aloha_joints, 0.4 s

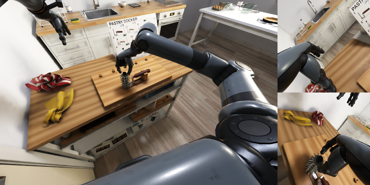R joints 53 60 -42 114 83 -66 15, 562 -83 152, -14 11 -98, 68 73 -1, 19, tips 16 21 123, 26 70 125, 6 44 68, -13 41 61. L joints 95 46 -71 43 -97 68 -162, 770 174 280, 0 0 -100, -100 0 0, 96, tips 17 13 122, 29 -106 123, 6 -107 125, -18 -107 121. Torso joints 654. Camera 122 -23 522, 58 -19 -79, -31 -95 0
[1.659, 0.806, -1.237, 0.743, -1.691, 1.186, -2.830, 1.00, 0.017, 0.013, 0.122, 0.029, -0.106, 0.123, 0.006, -0.107, 0.125, -0.018, -0.107, 0.121, 0.923, 1.047, -0.730, 1.986, 1.457, -1.155, 0.258, 0.20, 0.016, 0.021, 0.123, 0.026, 0.070, 0.125, 0.006, 0.044, 0.068, -0.013, 0.041, 0.061, 0.654]

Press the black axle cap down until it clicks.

[1.657, 0.808, -1.238, 0.748, -1.692, 1.185, -2.827, 1.00, 0.017, 0.013, 0.122, 0.029, -0.106, 0.124, 0.006, -0.107, 0.125, -0.018, -0.107, 0.121, 0.977, 1.094, -0.676, 2.006, 1.544, -1.215, 0.273, 0.32, 0.017, 0.014, 0.123, 0.026, 0.079, 0.125, 0.006, 0.044, 0.074, -0.013, 0.041, 0.066, 0.656]
